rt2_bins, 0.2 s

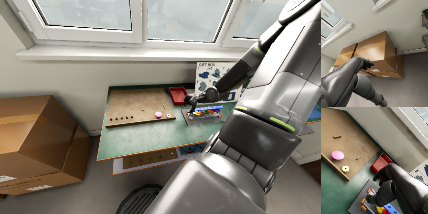R 277 -527 94, -1 0 -100, 93 -37 -1, 27, tips 15 16 125, 15 73 125, 6 43 74, -10 40 66, -21 39 59. L 451 242 247, 0 0 -100, -100 0 0, 96, tips 15 12 123, 21 -106 124, 4 -106 125, -13 -107 122, -28 -104 102. Base. Head -46 41. Camera 122 -61 559, 42 -54 -73, -71 -70 10

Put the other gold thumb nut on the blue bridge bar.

0 133 133 126 128 128 150 191 127 126 129 127 135 129 128 129 130 128 128 129 128 128 130 128 128 128 128 128 128 0 128 128 128 128 128 128 128 128 128 128 128 128 128 128 128 128 128 128 128 128
